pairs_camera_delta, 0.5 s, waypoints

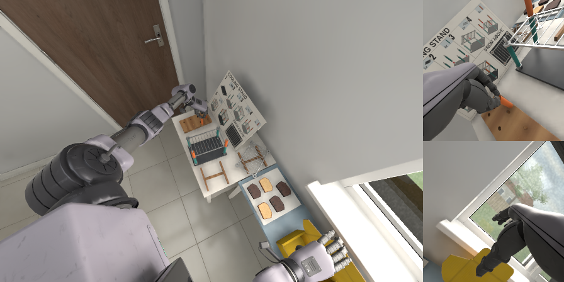R 339 330 500, 65 18 74, 66 -62 -43, 96, tips 15 -12 123, 26 105 124, 5 106 125, -16 106 122, -40 102 103. L -63 -159 999, 0 43 90, -100 -1 1, 0, tips 15 -37 124, 21 -55 125, 5 -43 73, -11 -40 66, -27 -37 58. Base. Head 55 65. Camera 1722, 0 -43 -90

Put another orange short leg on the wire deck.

R: position x=+0 y=+0 z=+0 | L: position x=-15 y=+3 z=-72 rotation rx=-0.3 ry=+5.4 rz=+11.2 grip=+1 thumb thumb_x=+1 thumb_y=-11 thumb_z=-3 index index_x=-1 index_y=+9 index_z=-4 middle middle_x=+0 middle_y=+0 middle_z=-5 ring ring_x=+0 ring_y=+0 ring_z=-6 little little_x=+0 little_y=+0 little_z=-4 | base forward=+0 left=+0 turn_left=+0.0 | head pan=-0.2 tilt=+0.0
